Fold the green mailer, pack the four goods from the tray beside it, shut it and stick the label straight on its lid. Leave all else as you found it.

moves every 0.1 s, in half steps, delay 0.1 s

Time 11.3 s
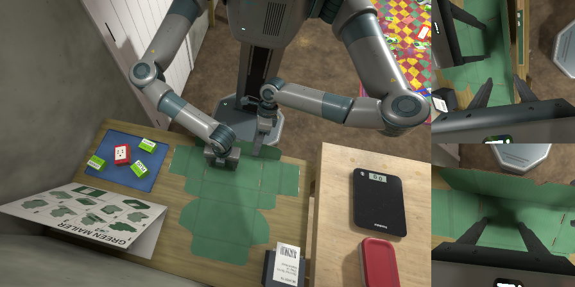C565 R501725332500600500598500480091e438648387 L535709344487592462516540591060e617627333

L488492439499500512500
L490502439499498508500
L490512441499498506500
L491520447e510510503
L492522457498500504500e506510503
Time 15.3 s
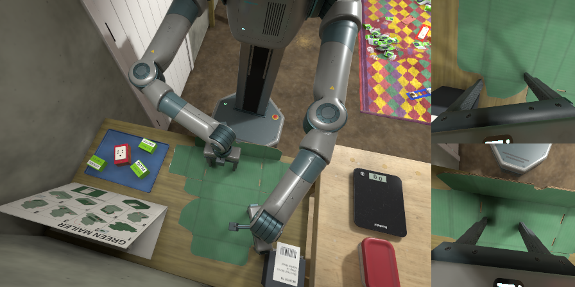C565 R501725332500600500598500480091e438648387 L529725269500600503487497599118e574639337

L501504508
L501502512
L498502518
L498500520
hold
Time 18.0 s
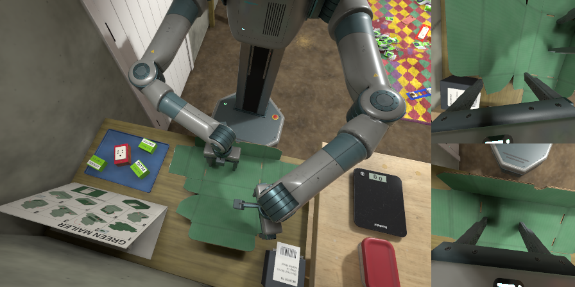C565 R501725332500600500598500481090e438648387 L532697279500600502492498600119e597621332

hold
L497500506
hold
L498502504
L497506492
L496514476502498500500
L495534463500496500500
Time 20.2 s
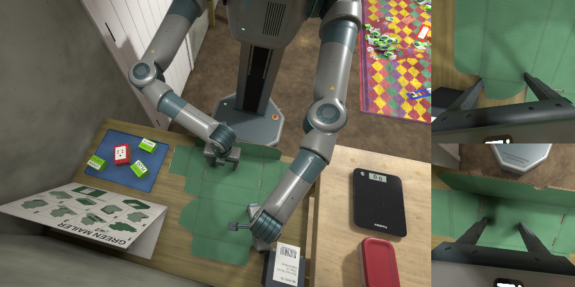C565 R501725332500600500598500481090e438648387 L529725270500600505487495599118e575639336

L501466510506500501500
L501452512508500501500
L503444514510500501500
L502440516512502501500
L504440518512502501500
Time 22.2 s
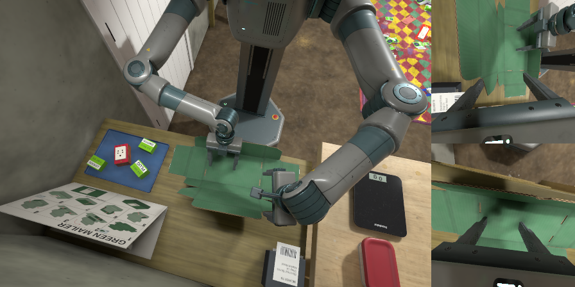C565 R501724332494596472598500481090e432649392 L537679294491596527505473596109e607616332

R498528504467500505500 L519478554503514506500
R498528504469500505500 L519482554503514506489
R498528504469500505500 L519486554503514506500
R498526504469500505500 L519490554501514506490
R498526504469500505500 L517494556501512506500
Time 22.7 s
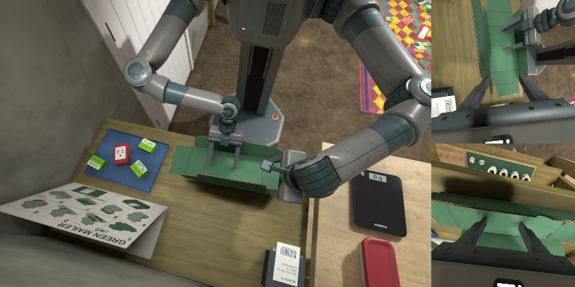C565 R502723332489584447598500481091e429654395 L541674307489595529517473595088e620615333

R500524504471500505500e503538514 L515498554503510506489
R502524504476500504500e509492489 L512502547
R505524507482500502500e529432453 L508506541504504504500
R507524507486498501500e560370419 L507506535502500502490
R495522506492500501500e561372428 L506510539502500502500
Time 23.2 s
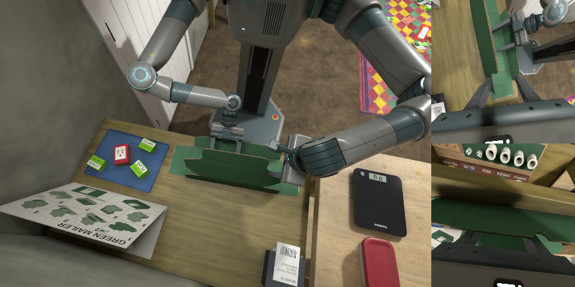C565 R502723332486567427598500481091e431654393 L544674318487594530524473593068e629616335

Re542420458 L508514545502500502489
R487524507 L507522553
L505524555500500500490
L507528553
L507534551500500500493
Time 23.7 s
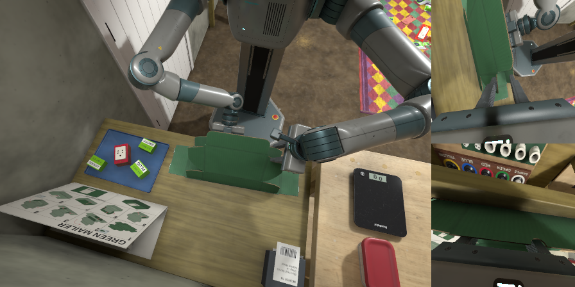C565 R502723332485562423598500481091e440636384 L546678328486594531525473593037e635618337

L509540549e518514506
L507542549
L507544549
L507546549
L506538541
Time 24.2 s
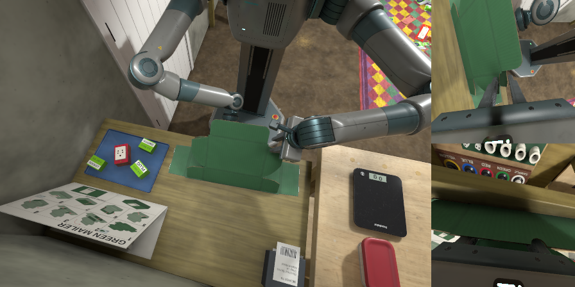C565 R502723333485562423598501481091e440637384 L548686339485594530525474593030e640622339

hold
L499508508
hold
hold
hold
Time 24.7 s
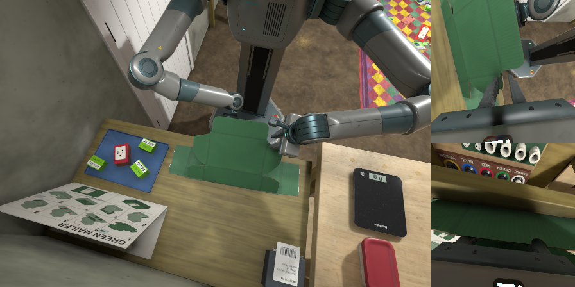C565 R502723333485562423598500481091e440637384 L549691344486594531525474593030e642624340

hold
hold
L496500500
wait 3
L493476471
L486454440
L480438414
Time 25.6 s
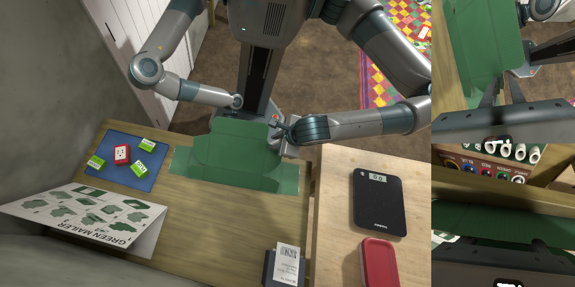C565 R502723333485562423598501481091e440637384 L549689341485594531524474593030e641624339

L479442408500500498500
L479452404
L480462400
L480476396500496502500e439484482
L482490394500494502500
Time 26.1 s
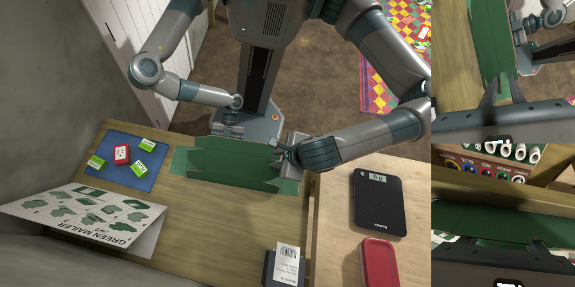C565 R502723333485562423598501481091e440637384 L544678319486594531524473593030e631619336

L486506392500490504500
L490522395498486504497
L498538395498484504500
L508548400498482502500
L525554412498482502500
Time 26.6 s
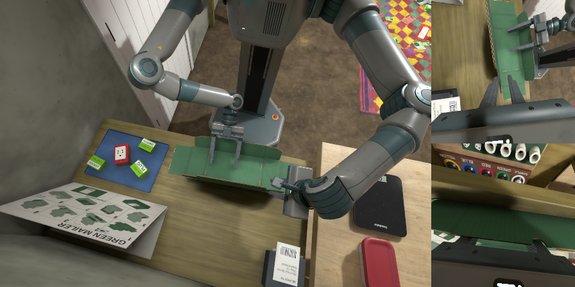C565 R502723333485562423598501481091e440636384 L542681296480593531517472595027e619619333

L539556427498484502493
L555556449496490504500
L557552469495498506490
L537552491492508515500
L507554509492514523490
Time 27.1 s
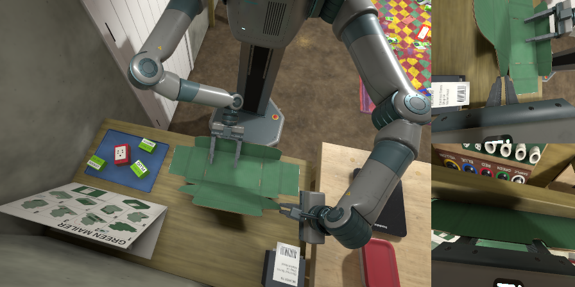C565 R502723333485562423598501481091e440636384 L552693283475593528510474596010e617626333

L484558519489520531500
L476554522489520531500
L482536516492514521500
L489516509
hold
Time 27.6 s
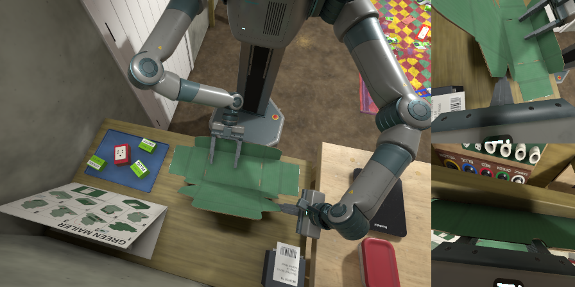C565 R502723333485562423598501481091e440636384 L549704286460588526527484595000e627636336

L498500502500500502500
hold
hold
hold
hold
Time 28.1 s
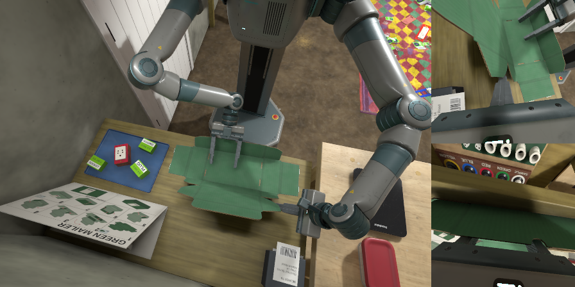C565 R502723333485562423598501481091e440636384 L549704286459588526527485595000e628637336

hold
L498498502
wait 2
L492530503
L485560507
L481584508
L481582510
L484560523
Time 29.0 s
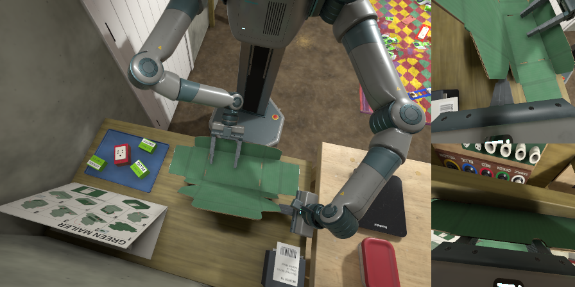C565 R502723333485562423598501481091e440636384 L547714287459588526527485595000e626641337

L489534535498498500500
L502512542492496499500
L512500545486492503500e575492517
L522492544480490504500
L524486544473486505500
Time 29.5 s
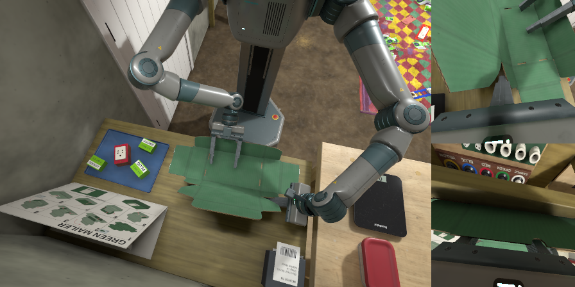C565 R502723333485562423598500481091e440636384 L547720295458589519524490597000e633644339

L518482544467484507500
L506480547465482507500
L491482549463482509500
L479484550465482509500
L467490549471484507500
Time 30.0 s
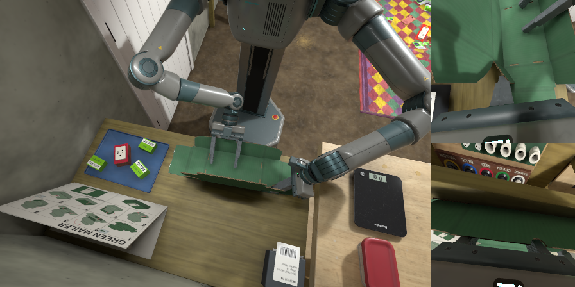C565 R502723333485562423598500481091e440636384 L549717305454588490511517598000e654640347

L458494544477488506500
L448500539485492505500
L443506533490496503500
L437514524494498501500e456528482
L437518512496498502500e448526479
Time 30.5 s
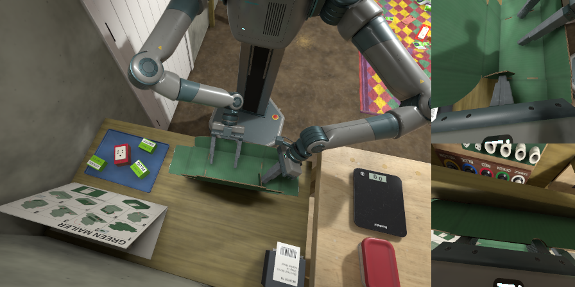C565 R502723333485562423598501481091e440636384 L540717314452583473503532595000e655645349

L438518498e444520477
L443518486498498500500
L450516479
L458512478
L473506485
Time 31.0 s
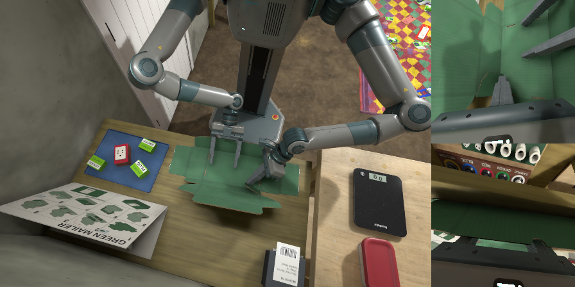C565 R502723333485562423598501481091e440636384 L527720312452583471501533594000e643649344

hold
hold
hold
hold
L531488515
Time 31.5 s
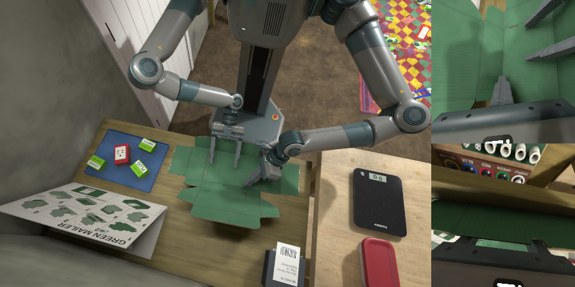C565 R502723333485562423598501481091e440636384 L525721311452583471501533594000e640650343

L562472528
L580448526502502500500
L575430517
L561424510504506496500
L549430517505512492500e541436510
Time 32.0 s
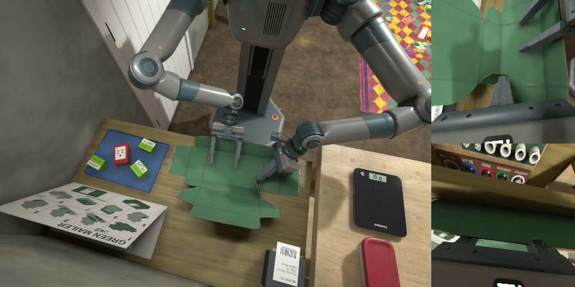C565 R502723333485562423598501481091e440636384 L538711315451583472502533594000e652645347

L537450534507520487500
L531470551508528483500
L528484563510534481500
L530490565510536479500
L530490567510536479500
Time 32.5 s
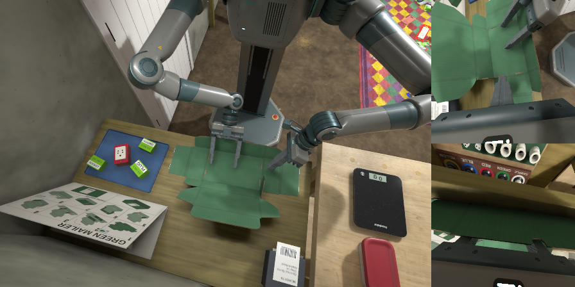C565 R502723333485562423598501481091e440636384 L547703324457589485523527594000e659634349

L528490567510534479500
L529494573510530481500
L531498579508524485500
L534508588505516490500e519494512
L534516590e526502519
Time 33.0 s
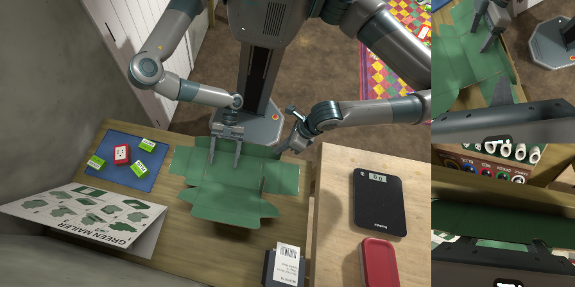C565 R502723333485562423598500481091e440636384 L554701340468595499547517587000e659630349

L527534579e522514518
L519554558
L507580529
L497590506
L485570485
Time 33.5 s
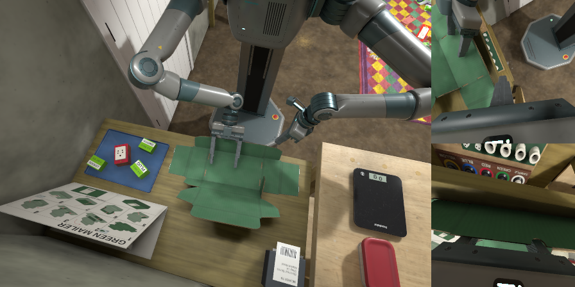C565 R502723333485562423598500481091e440636384 L559713353469595501549516586000e664634352

L479538470
L482506456500500500500
L495492449502500498500
L502486442504502498500e495480491
L502486440506502499500e491478489
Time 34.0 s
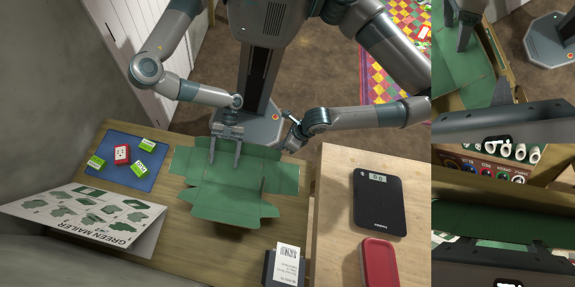C565 R502723333485562423598500481091e440636384 L557719345469595502549514586000e660638351

L490488441508504499500
L477490446510504497500
L460492456512504497500
L447494467512504497500
L438500480510502497500
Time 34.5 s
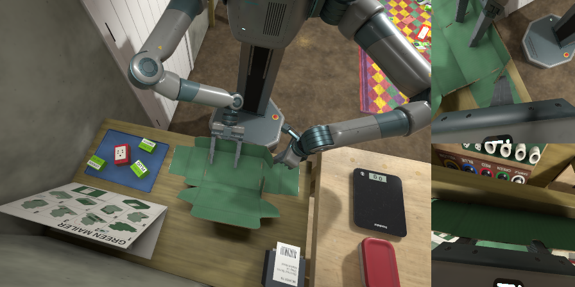C565 R502723332485562423598500481091e440636384 L553717333471595511552506585000e654635347

L433504488510502497500
L434508498510502499500
L435512508508504499500
L444516523
L452518536502502500500
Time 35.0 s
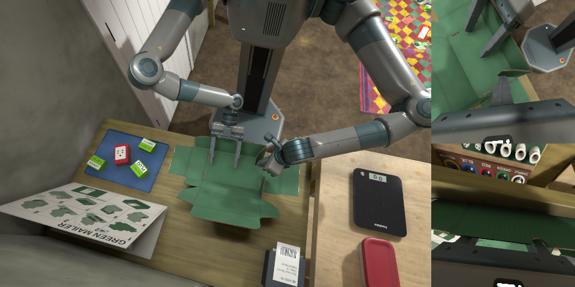C565 R502723332485562423598501481091e440636384 L539718332473594519554499584000e639638340

L464518541
L474514538e482510496
L485508527e488502497
hold
hold
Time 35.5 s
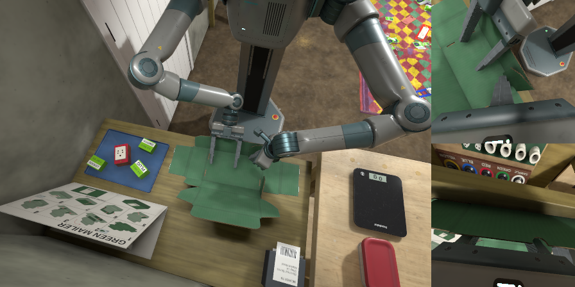C565 R502723333485562423598500481091e440636384 L532721339473594519554499584000e633640338

hold
hold
R493486513 L517486473
R490450523 L535470451
R485418535 L551448449498498500500
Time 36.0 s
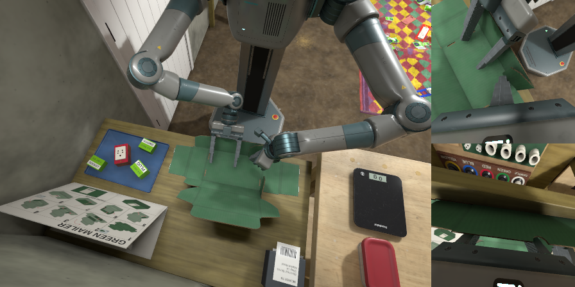C565 R501722334485564424598501481091e439636384 L534720337473594519554499584000e633640338

R483406549502502496494 L558432465496496500510
R481422554505508492500 L546424482494494499508
R477446548509514487492e464458519 L527430489496490496519
R476472538514520481500 L491450489497482492500
R477490530518524478492 L461472486495472487540
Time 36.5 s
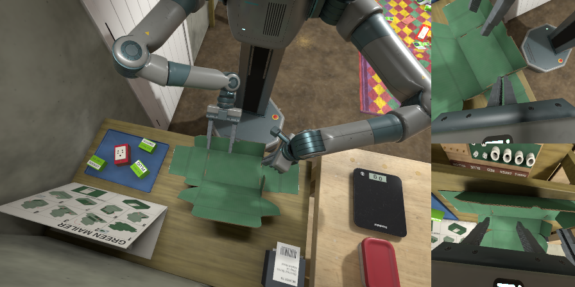C565 R498705343485568428597496476077e432624387 L543706330473595516550500586006e643632341

R477500528521528474500 L441488484493464485540
R479500526519528474493 L435494486494462483540
R481500528519528474500 L439506490495466485540
R481500528519528474492 L448524495495472487537
R481500526521528472500 L460550498497480492500e437516486
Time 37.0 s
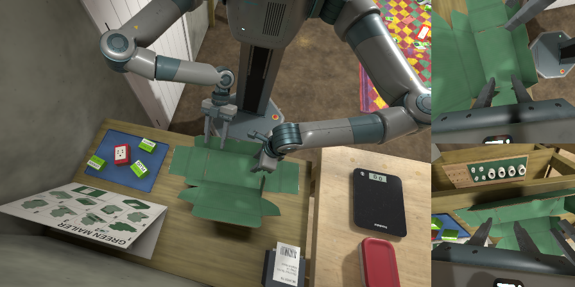C565 R493705349486580442587482455054e424622392 L531704326481598506527499596060e629628335

R483500527521528472492 L470570499
R483500527521528474500 L478580502
R483498527521528474493 L486578503498498500500
R485498527521528474500 L492566503
R483498527519528474492 L496550504
